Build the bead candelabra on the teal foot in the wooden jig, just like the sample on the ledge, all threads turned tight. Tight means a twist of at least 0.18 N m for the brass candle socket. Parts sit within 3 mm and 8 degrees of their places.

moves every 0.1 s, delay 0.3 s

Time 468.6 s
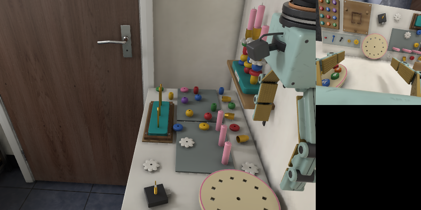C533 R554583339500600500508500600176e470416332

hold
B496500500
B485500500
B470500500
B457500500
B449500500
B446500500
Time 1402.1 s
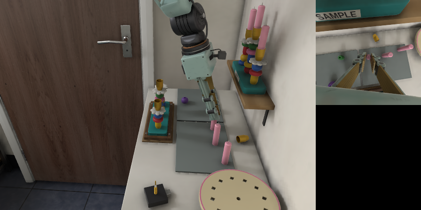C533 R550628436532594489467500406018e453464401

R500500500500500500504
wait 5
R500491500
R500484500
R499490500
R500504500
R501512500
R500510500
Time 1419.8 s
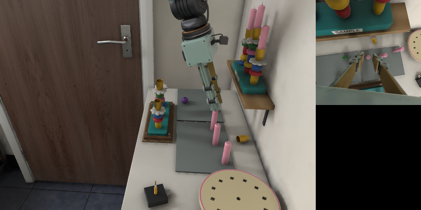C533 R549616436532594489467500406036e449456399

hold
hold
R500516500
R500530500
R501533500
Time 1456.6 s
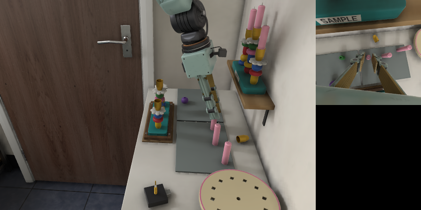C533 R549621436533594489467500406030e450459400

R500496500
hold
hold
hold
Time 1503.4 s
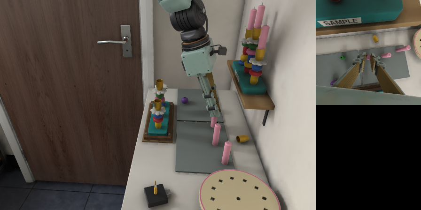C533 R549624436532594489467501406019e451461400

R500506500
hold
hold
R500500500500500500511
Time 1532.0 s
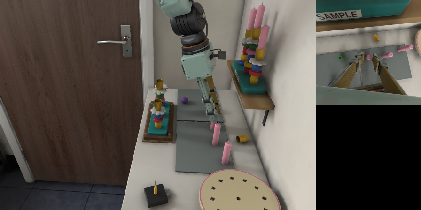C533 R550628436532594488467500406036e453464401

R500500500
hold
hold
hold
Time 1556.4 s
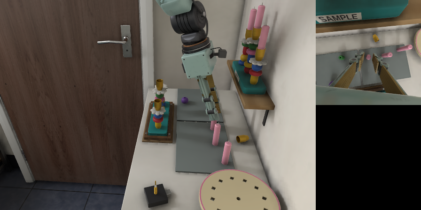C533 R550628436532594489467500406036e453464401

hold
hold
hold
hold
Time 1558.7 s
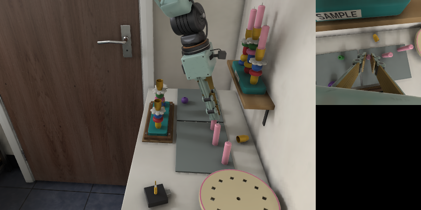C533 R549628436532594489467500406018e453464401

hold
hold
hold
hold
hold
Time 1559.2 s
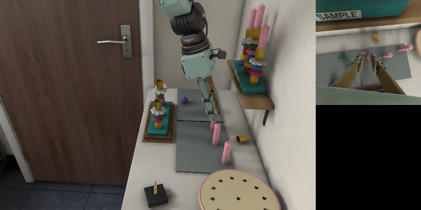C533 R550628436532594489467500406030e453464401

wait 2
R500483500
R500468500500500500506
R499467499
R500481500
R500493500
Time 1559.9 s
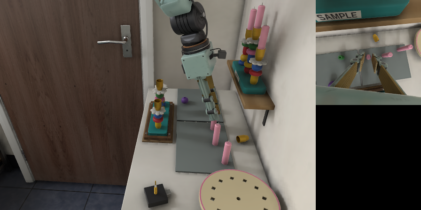C533 R550623436533594489467500406030e450459400

hold
hold
hold
hold
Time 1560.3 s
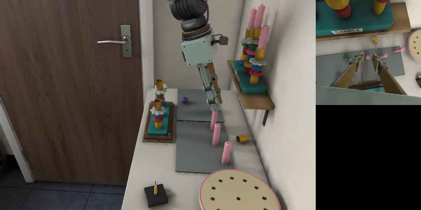C533 R549616436532594489467500406036e449456399

hold
R500515500
R500530500
R501533500
R500523500
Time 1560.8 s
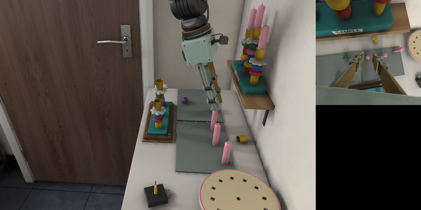C533 R549616436532594489467500406036e449458399

R500509501
hold
hold
R500500500500500500478
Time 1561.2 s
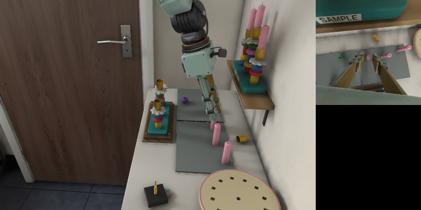C533 R550628436532594488467500406036e453464401

hold
hold
hold
hold
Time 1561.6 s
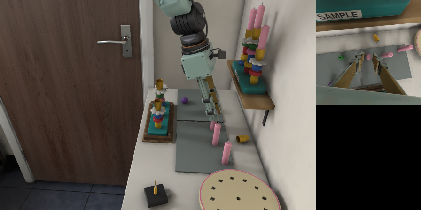C533 R550628436532594488467500406027e453464401

hold
R500500499500500500493
R500500500500500500504
R500500500
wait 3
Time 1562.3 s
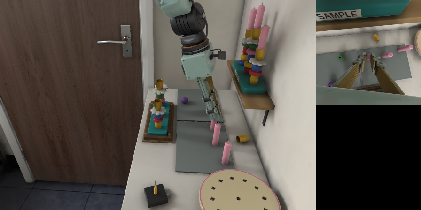C533 R550628436532594489467500406018e453464401

hold
R500491500
R500484500
R499490500
R500504500
R501511500
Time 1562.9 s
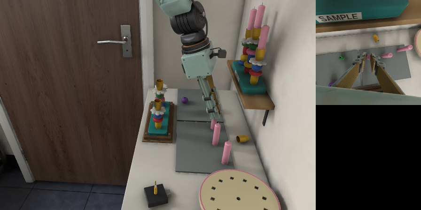C533 R549624436532594489467500406018e452462401

R500510500
R500506500
hold
hold
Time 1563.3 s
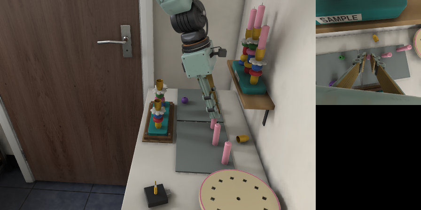C533 R549628436532594488467500406018e453463401

R500500500
R500501500500500500511
hold
hold
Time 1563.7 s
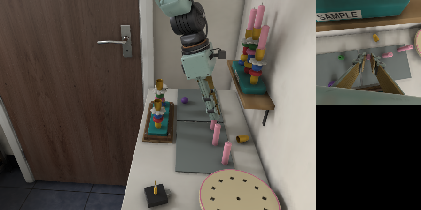C533 R550628436532594489467500406018e453464401

hold
hold
hold
R500483500
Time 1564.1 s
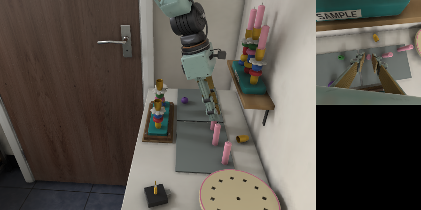C533 R549628436532594489467500406030e453464401

R500467500500500500506
R499466500
R500481500
R500494499
hold
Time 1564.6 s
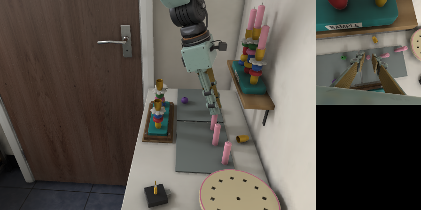C533 R549617436533594489467500406036e449457399

hold
hold
hold
hold
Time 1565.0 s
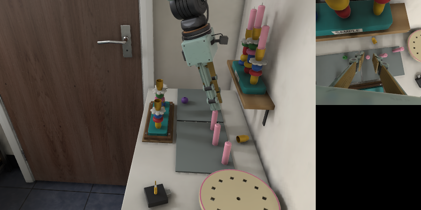C533 R549616436532594489467500406036e449456399

R500515501
R500529501
R501533500
R500522500
R500510500
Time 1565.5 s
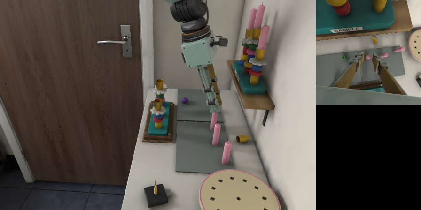C533 R549622436532594488467500406036e451460400

hold
hold
R500499500501500500478
hold
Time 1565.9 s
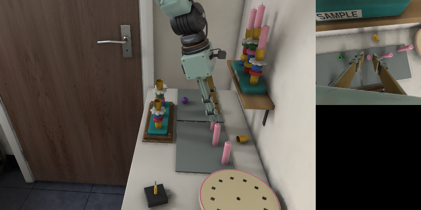C533 R549628436532594488467500406036e453464401

hold
hold
hold
hold
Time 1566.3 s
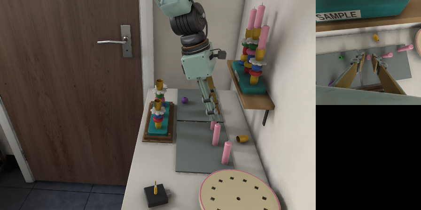C533 R550628436532594489467501406019e453464401

R500500500500500500493
R500500500500500500504
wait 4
R500491500
R500484500
R499490500
R500504500
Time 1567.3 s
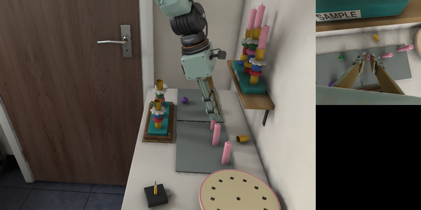C533 R550626436533594489467501406019e452463401

R501512500
R500510500
hold
R500502500
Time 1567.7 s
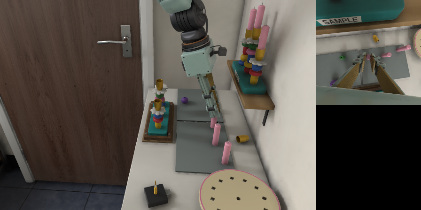C533 R550626436532594489467500406019e452463401

hold
hold
R500500500500500500511
hold
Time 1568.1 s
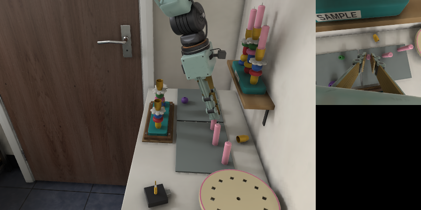C533 R550628436532594489467500406019e453463401

hold
hold
hold
hold
R500484500
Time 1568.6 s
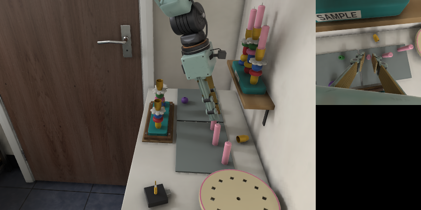C533 R550628436532594489467501406030e453463401

R500468500500500500506
R499467500
R500481500
R500494500499501501500
hold
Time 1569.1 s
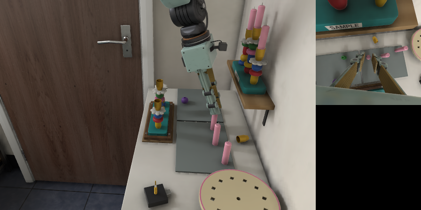C533 R549617436533594490467501406036e449457399

hold
hold
hold
hold
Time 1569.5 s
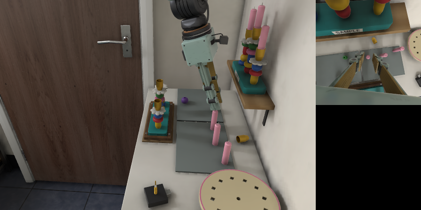C533 R549616436532594489466500406036e449457399

R500515500
R500529500
R501533500
R500523499
R500510500
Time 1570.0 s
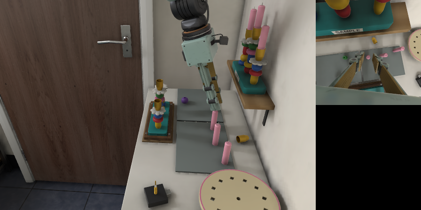C533 R549620436532594489466500406036e451460400

hold
hold
R500500500500500500478
hold
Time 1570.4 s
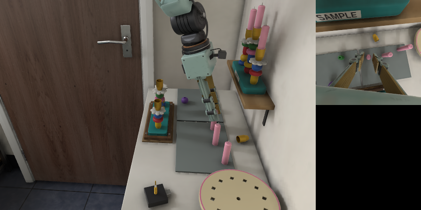C533 R550628436532594488466500406036e453464401

hold
hold
hold
hold
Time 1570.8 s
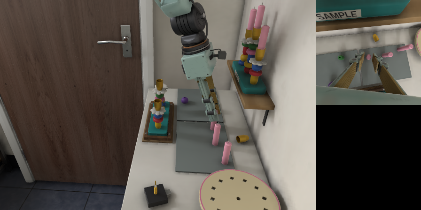C533 R550628436532594488466500406023e453464401

R500500500500500500493
R500500500500500500504
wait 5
R500491500
R500484500
R499489500
R500504500
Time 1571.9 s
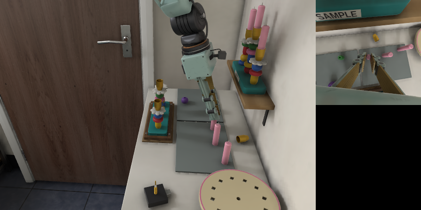C533 R550627436532594488466500406018e452463401

R501512500
R501510500
R500506500
hold
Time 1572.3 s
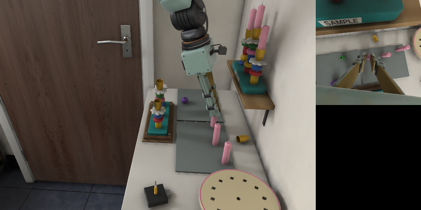C533 R549626436532594488466500406018e452463401

hold
hold
R500500500500500500511
hold
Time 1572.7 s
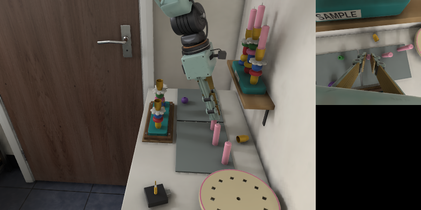C533 R550628436532594488466500406018e453464401

hold
hold
hold
hold
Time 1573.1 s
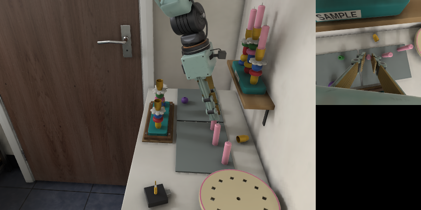C533 R550628436532594488466500406030e453464401

R500483500
R500468500500500500506
R499467500
R500481500
R500493499
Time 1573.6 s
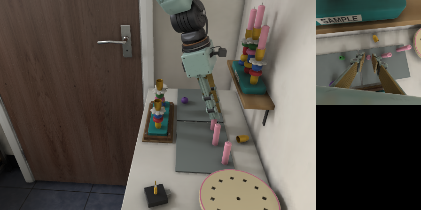C533 R549621436533594489466500406030e450460400

hold
hold
hold
hold
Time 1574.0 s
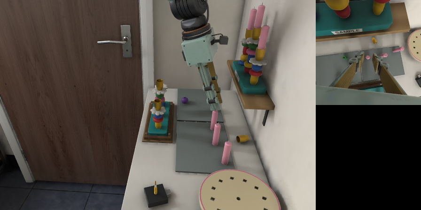C533 R549616436532594489466500406036e449456399

hold
R500515500
R500529501
R501533501
R500523500
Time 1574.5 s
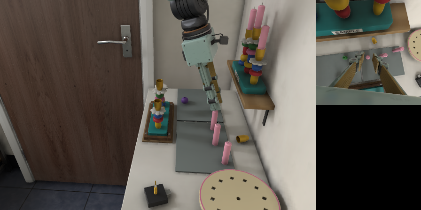C533 R549617436532594488466500406036e449458399

R500510500
hold
hold
R500500500500500500478
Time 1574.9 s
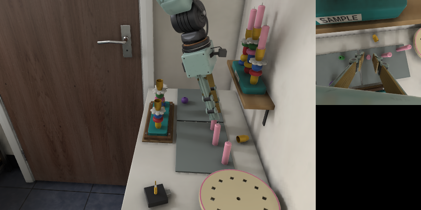C533 R550628436532594488466500406036e453464401

hold
R500500500
hold
hold
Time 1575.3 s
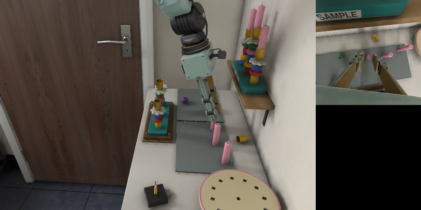C533 R550628436532594488466500406028e453464402

hold
R500500500500500500493
R500500500500500500504
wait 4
R500491500
R500484500
R499490499
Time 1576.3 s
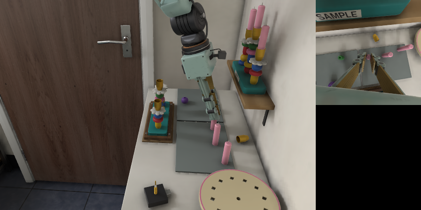C533 R550628436532594488466500406018e453464402

R500504500
R501511500
R500509500
R500506500
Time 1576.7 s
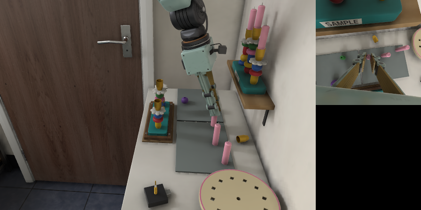C533 R549625436532594488466500406018e452462401

R500503500
hold
hold
R500500500500500500511
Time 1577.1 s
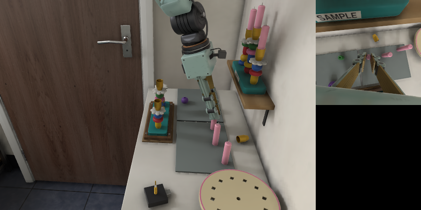C533 R550628436532594488466500406018e453464401

hold
hold
hold
hold
hold
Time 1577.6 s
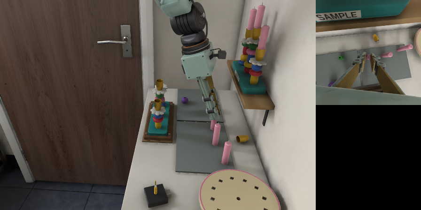C533 R550628436532594488466500406029e453464401

hold
hold
hold
hold
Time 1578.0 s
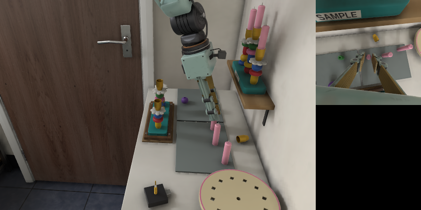C533 R550628436532594488466500406030e453464401

hold
R500483500
R500468500500500500506
R499467500
R500481500
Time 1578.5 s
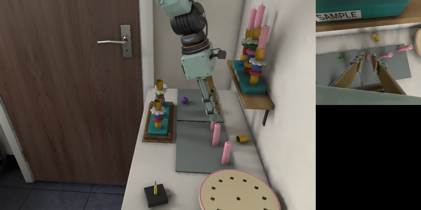C533 R550626436532594488466500406030e452462401

R500493500500500501500
hold
hold
hold
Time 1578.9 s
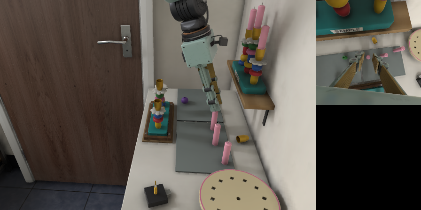C533 R549616436532594488466500406036e449456399

hold
hold
R500515500
R500530499
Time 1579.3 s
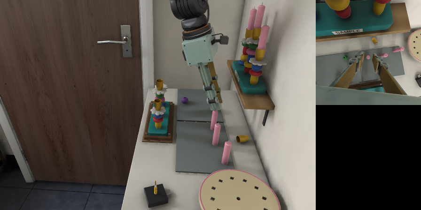C533 R549616436532594489467500406036e449457399

R501533500
R500522499
R500509500
R500505500
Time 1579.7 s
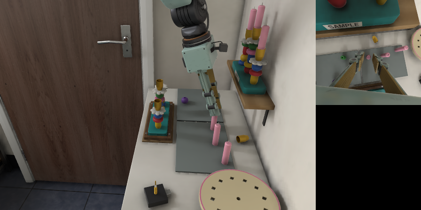C533 R550625436531594488466499406036e452462401

hold
R499500500500500500478
hold
hold
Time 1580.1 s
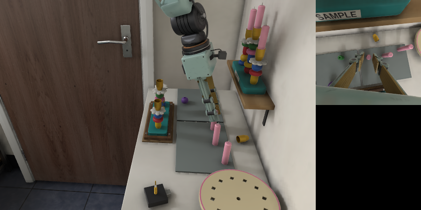C533 R550628436532594489467500406036e453464401

hold
hold
hold
R500500500500500500493
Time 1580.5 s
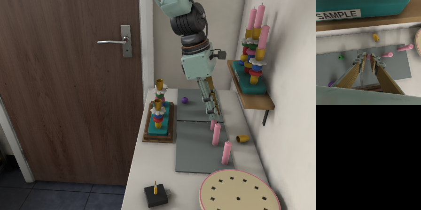C533 R549628436532594488467500406018e453464401

R500500500500500500504
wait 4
R500490500
R500484500
R499490500
R501505500
R501511500
R500510500
